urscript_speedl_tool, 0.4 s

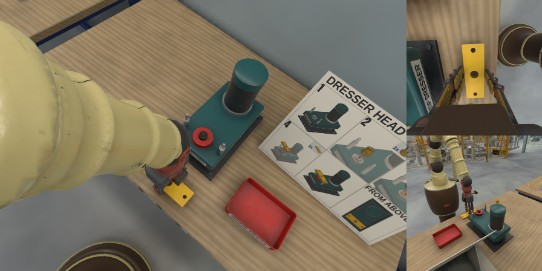R -15 629 156, 1 100 1, -64 1 -77, 51. Camera 1514, 12 89 43, 99 -13 0

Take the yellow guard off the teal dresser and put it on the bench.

speedl(in_tool([0.000, -0.001, 0.001, 0.00, 0.00, 0.00]), a=5)
rq_move(133)
